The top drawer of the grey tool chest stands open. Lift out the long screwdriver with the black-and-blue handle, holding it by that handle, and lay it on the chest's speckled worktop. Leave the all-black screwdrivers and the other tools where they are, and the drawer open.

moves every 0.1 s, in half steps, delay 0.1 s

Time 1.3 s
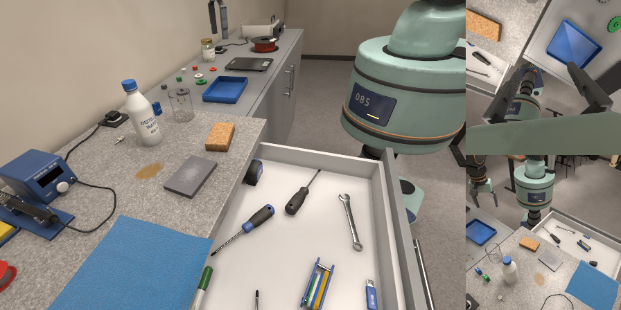C540 R491542441500600500460500592080e571433429

hold
R504504491
R509512475499498503500
R515524453
R521532434498496505500
R527542415498496505500
R531550401497494506500
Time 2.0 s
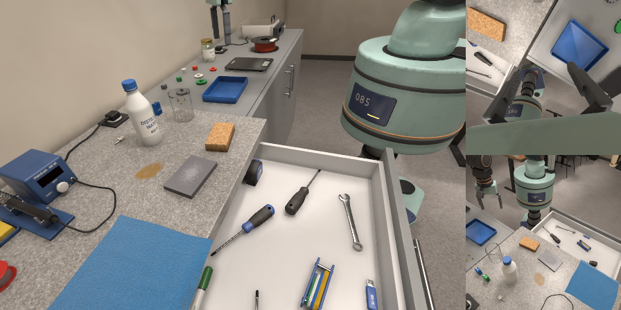C540 R493546432498600499459500591080e572432425

R534556391497494506500
R537558387497492506500
R536558385497492506500
R537558384495494507500
R537558387495494507500
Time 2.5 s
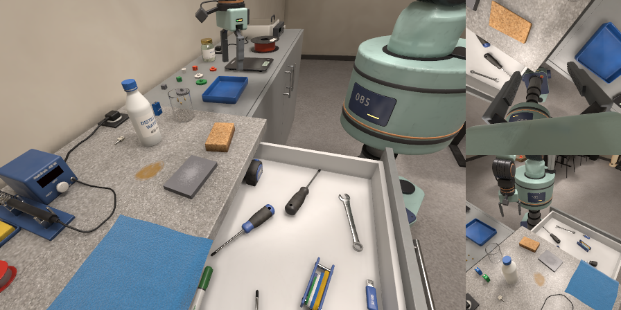C540 R501559409493600497454500589080e571432416

R537558387495494507468
R537558387497492506500
R536560385497492506500
R535562388497494506500
R533564389495494507500
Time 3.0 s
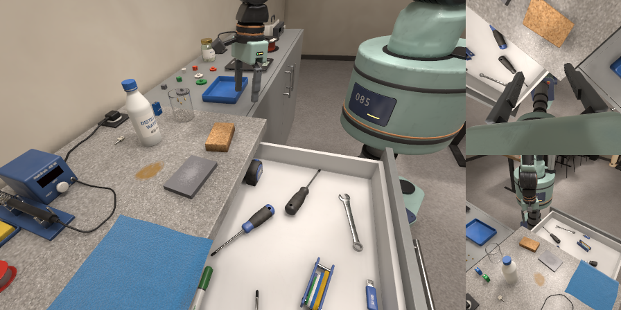C540 R509573382488599493449500586048e568436404

R531568390495494507500
R530570391495492507500
R526574393495492507500
R523578396495494507500
R517586402495494507500
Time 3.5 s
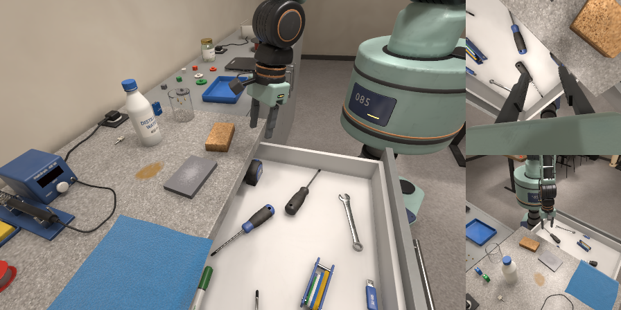C540 R515589358483598489445500584048e564446386

R511594407497494506500
R502598419496494505500
R496600434496494505500
R489592454496496505500
R485582472
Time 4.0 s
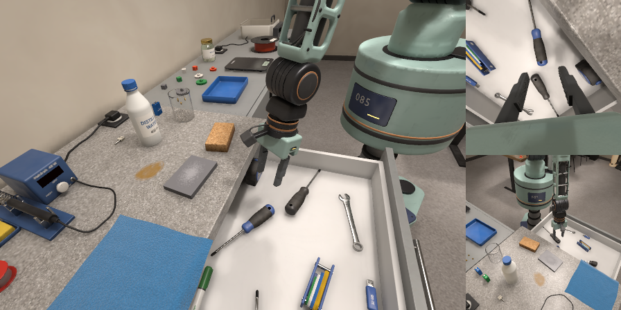C540 R516610342480597486442500581048e557464371

R485562485497498504500
R488542495
R492522498
hold
hold
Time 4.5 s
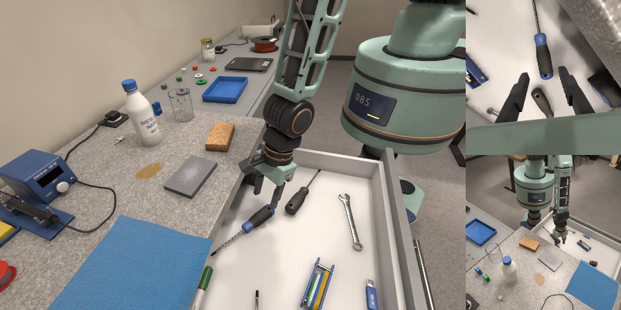C540 R513619340479597485441500581048e553473369

hold
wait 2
R496514497
R491532496
R486554492
R484566491
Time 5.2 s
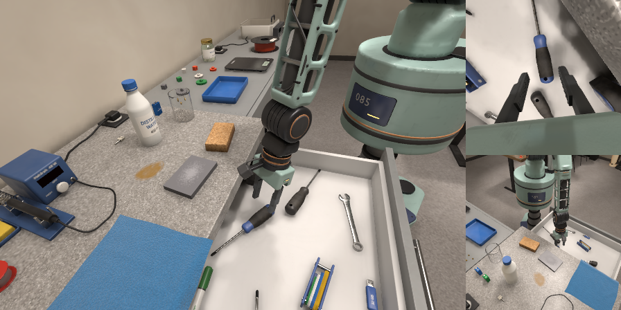C540 R512624339479597485441500581048e552477368

R484566491
R486560492
R489546492
R493534495
hold
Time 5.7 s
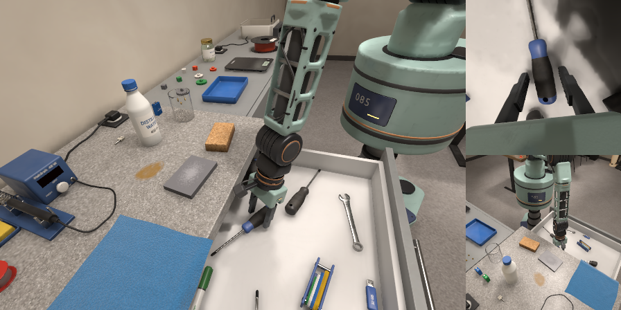C540 R509636337479597485441500581048e548489365

hold
R500500500
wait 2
R500498500500500500460
R500498500500500500460
R500498500500500500460
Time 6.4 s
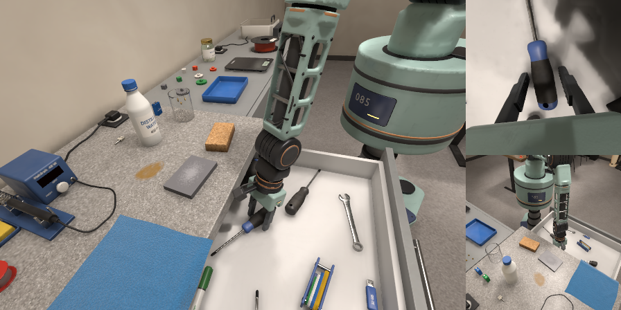C540 R509637337479597485441500581047e548490365

R500500500500500500460
hold
hold
R504494500
R510486497
R520472491
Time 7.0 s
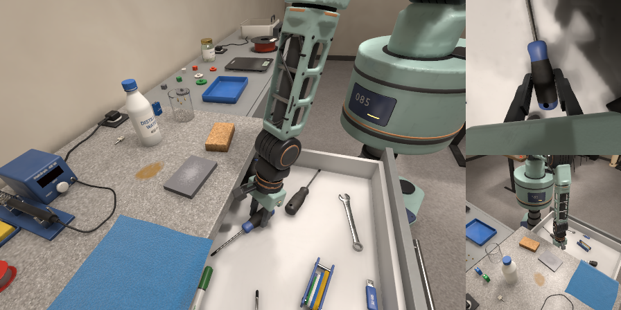C540 R509637337479597485441500581032e549489365

R530458488
R539450484
R547444481
R551438481
R550424482
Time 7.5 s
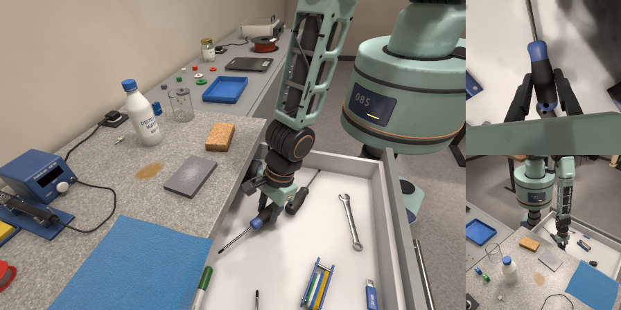C540 R516627334479597485441500581032e555479362

R538406486
R523390492
R509382495
R502382499
R500392500
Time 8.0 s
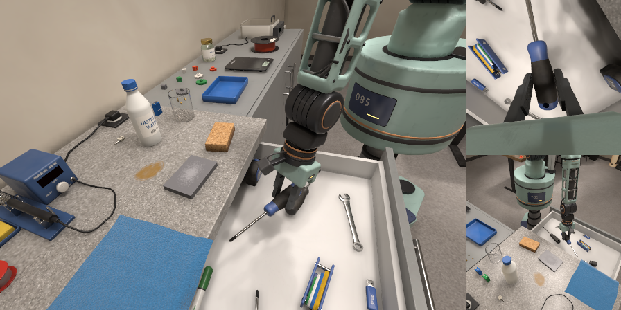C540 R523606331479597485441500581032e566459364

R501406502
R500428500
R500448500
R500468500
R500482500
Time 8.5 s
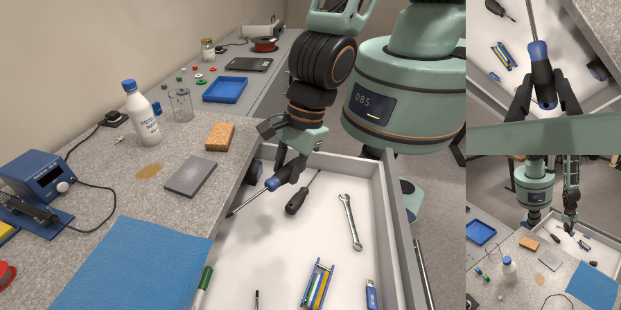C540 R523589331479597485441500581032e573448369

hold
hold
hold
R487500498500506500500
R472500495500514500500
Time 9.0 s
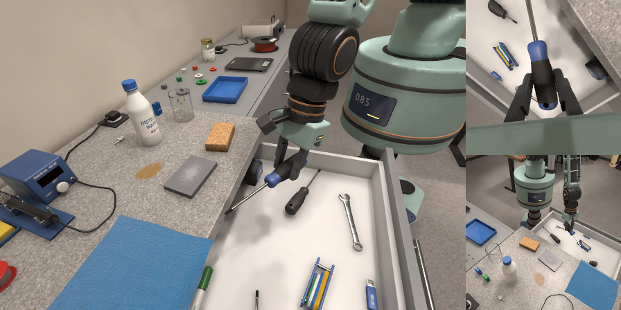C540 R522588331479597485441500581032e573448369

R454500491500524500500
R440500489500532500500
R425500488500538500500
R414500485499544503500
R409500483499546503500
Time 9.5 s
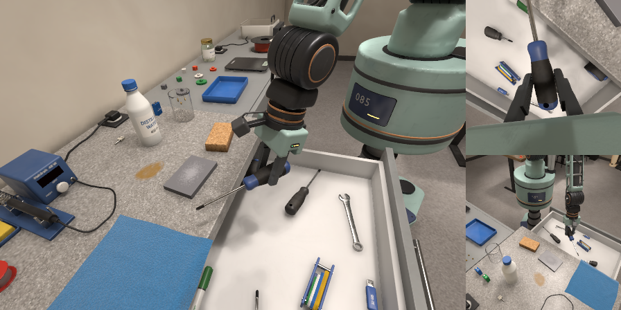C540 R509588329477597490462500593032e572454363

R409500483499548503500
R409500483500548500500
R409500483500548500500
R409500483500548500500
R409500483499548503500
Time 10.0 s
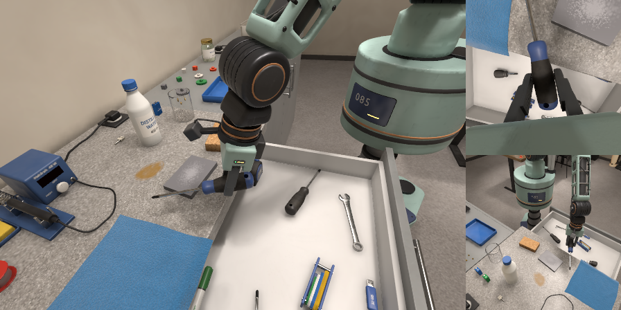C540 R489588325475597500498500600032e569468354

R408502486499548503500
R410506485499546503500
R419520485500544500500
R430536488500538500500
R452554492500526500500
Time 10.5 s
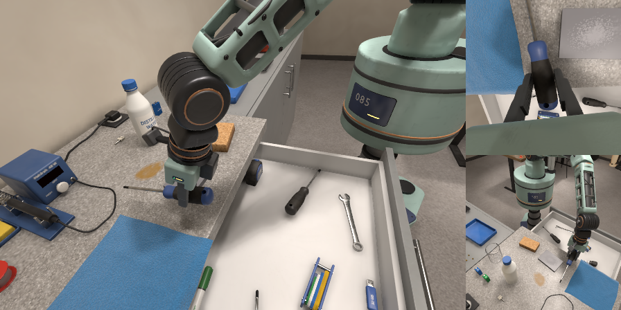C540 R471591322476597508532500595032e562489350

R475558495
R492550498499504503500
R497534499
R500518500
hold
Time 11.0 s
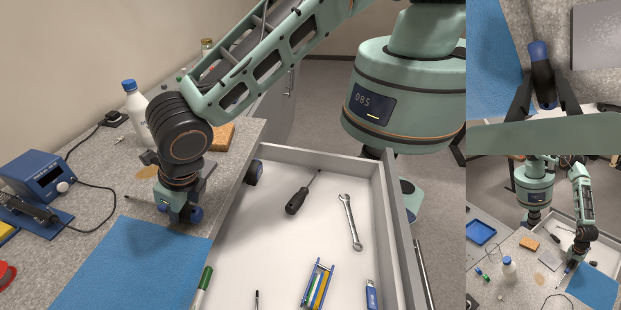C540 R467601321476597510537500593032e558500350

hold
hold
R502500499500500500511
hold
hold
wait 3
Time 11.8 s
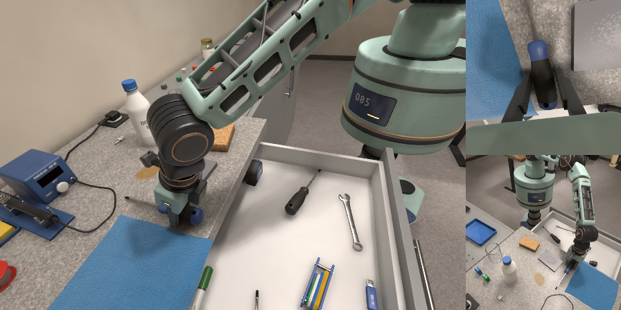C540 R467602321476597509537500593043e558500350

R501492502
R501480502
R503460501
R506440499
R519424492500500500536
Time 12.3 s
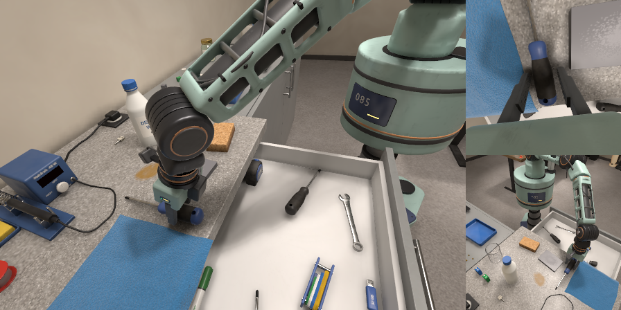C540 R468596321475596509537500593043e559495350

R536416487
R555412479
R572412473
R573420472
R565434474
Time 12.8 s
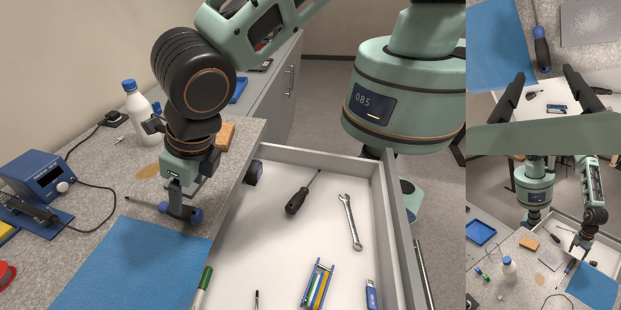C540 R479578316475596509537501593079e570478347

R551448481
R536462487
R523476492
hold
hold
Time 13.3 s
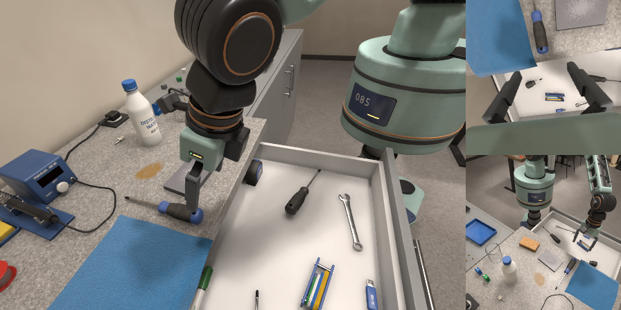C540 R487571314475596509537500593079e577470346

R502498499
hold
hold
hold
hold
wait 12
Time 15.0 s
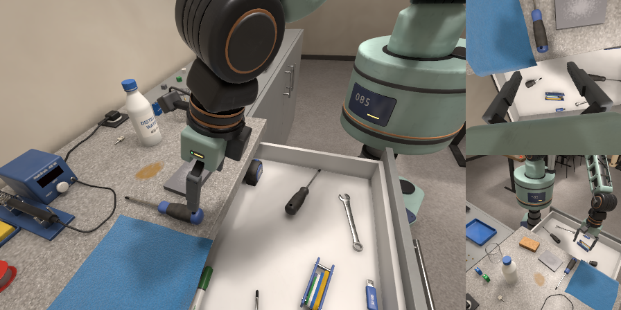C540 R487570313476597510537500593079e577470345

hold
hold
R500500500
hold
hold
hold
hold
hold
hold
hold
hold
R501498502
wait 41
R498500501
hold
hold
hold
hold
hold
hold
hold
hold
R502500499
hold
hold
hold
hold
hold
R503496501
R500498500
R499500498
hold
hold
hold
hold
hold
hold
hold
hold
R501498502
hold
hold
hold
hold
hold
hold
hold
hold
hold
hold
hold
R500500500
R499500503
hold
hold
hold
hold
R502498499
hold
hold
hold
hold
hold
hold
hold
hold
hold
hold
hold
hold
hold
hold
hold
hold
hold
R500500500
R501500497
done
